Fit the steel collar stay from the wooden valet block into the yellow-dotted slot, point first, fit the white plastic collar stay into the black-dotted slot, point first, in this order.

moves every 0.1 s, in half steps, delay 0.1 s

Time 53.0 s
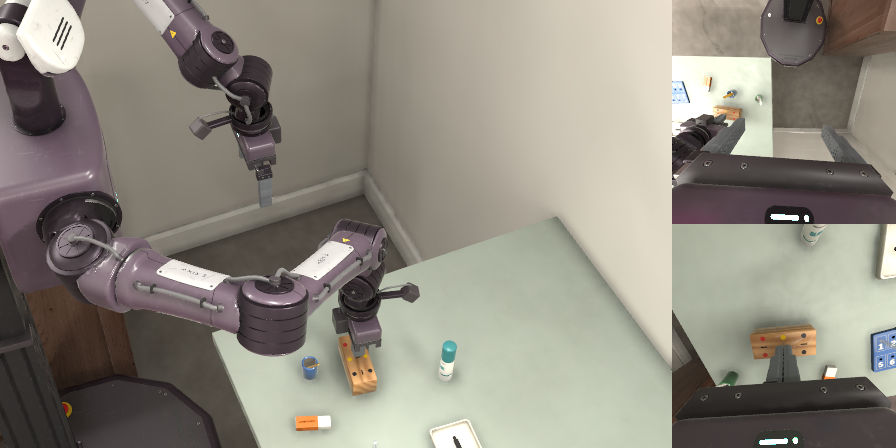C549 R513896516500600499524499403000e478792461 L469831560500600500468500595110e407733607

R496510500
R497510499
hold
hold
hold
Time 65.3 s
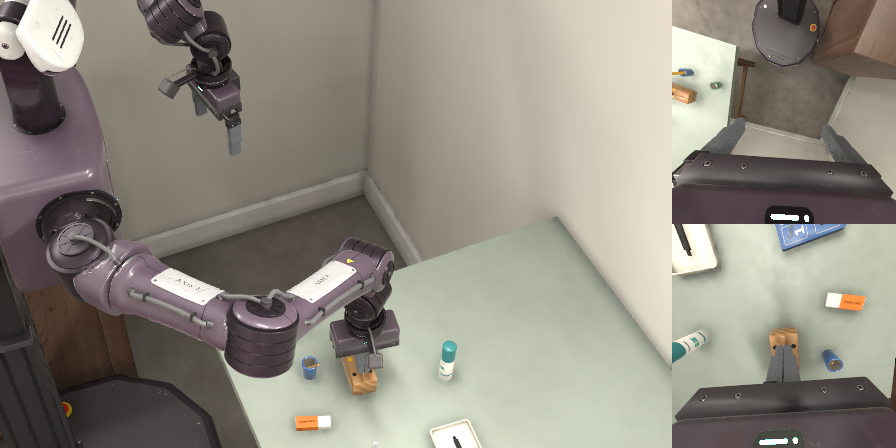C549 R515897508501600501403501477000e475793454 L451836594500600500445500583110e395743644

R497508499
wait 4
R498500501500500500516
hold
hold
hold
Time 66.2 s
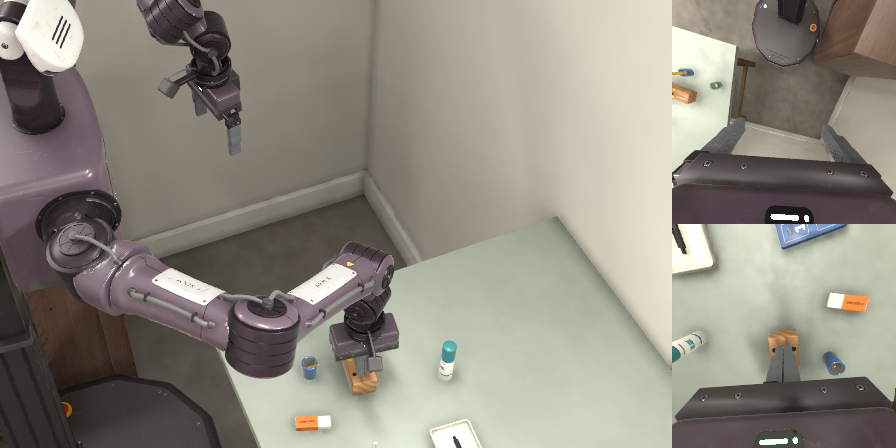C549 R515898508501600501403501477000e475794454 L451836594500600500445500583110e395743644

hold
hold
hold
hold
R496492502499500498505
R496484502
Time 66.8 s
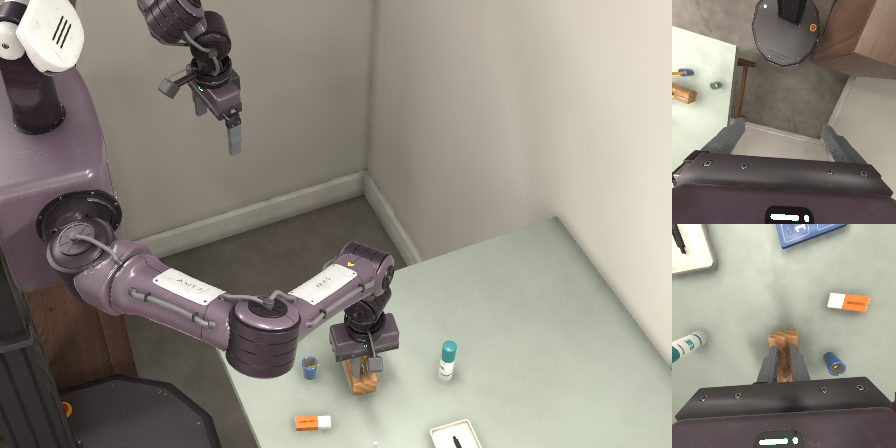C549 R515899508501600501403501477021e475794454 L451836594500600500445500583110e395743644

R498468501500500500515
R497448499
R498434501500500500515
R498432501
R496440502500500500505
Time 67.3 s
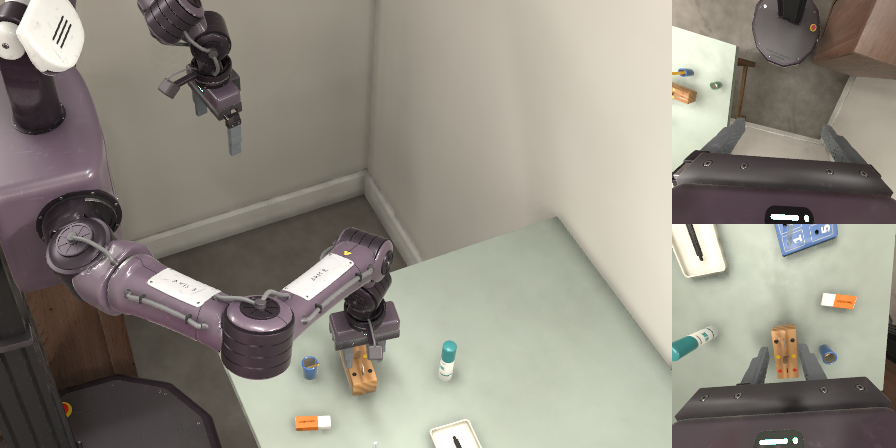C549 R515886508501600501403502477050e473789451 L451836594500600500445500583110e395743644

R497458499
R498476501e500486504
R498490501
hold
hold
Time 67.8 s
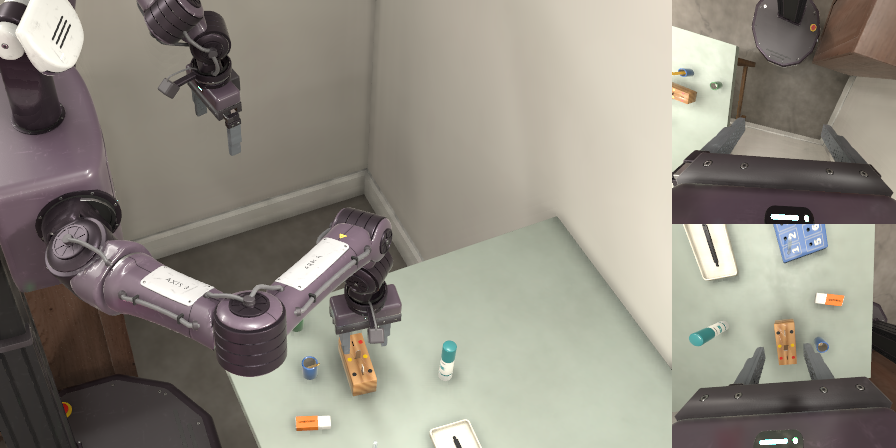C549 R515879508501600501403502477055e472786451 L451836594500600500445500583110e395743644

hold
hold
R496498502
R497496504
hold
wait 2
